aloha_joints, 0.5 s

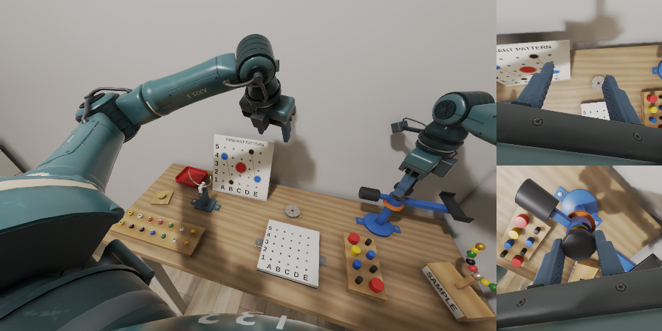R joints 95 11 -97 50 98 -89 151, 604 -96 160, -1 0 -100, 92 -39 -1, 38. L joints 86 53 -67 113 -110 94 55, 509 233 263, 49 1 -87, 0 -100 -1, 62. Torso joints 374. Base. Head 33 39. Camera 101 47 513, 65 42 -63, 55 -84 0
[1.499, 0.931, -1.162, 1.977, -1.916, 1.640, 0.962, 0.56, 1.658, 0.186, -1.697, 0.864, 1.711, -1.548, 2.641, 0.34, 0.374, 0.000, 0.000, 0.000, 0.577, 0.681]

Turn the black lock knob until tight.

[1.499, 0.931, -1.163, 1.977, -1.916, 1.640, 0.962, 0.56, 1.657, 0.198, -1.693, 0.883, 1.708, -1.537, 2.686, 0.48, 0.374, 0.000, 0.000, 0.000, 0.575, 0.681]
